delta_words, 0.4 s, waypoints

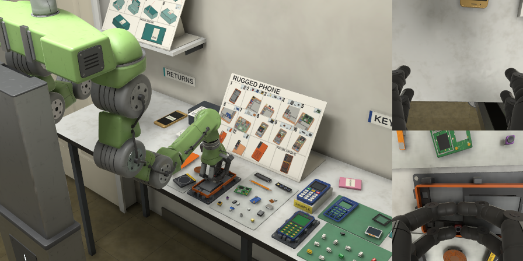R 43 1060 1473, 12 99 9, -65 15 -74, 0, tips 18 -7 130, 18 7 130, -18 11 131, -18 -10 131. L -316 913 1819, 0 100 0, 75 0 -66, 126, tips 18 74 147, 18 -74 147, -18 -74 147, -18 74 147. Base. Camera 1077, -2 50 86, 100 3 0

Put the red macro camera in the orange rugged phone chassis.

R near 2 open 7t500495501i500505501m500501500r500498500 L right 0 B500500500
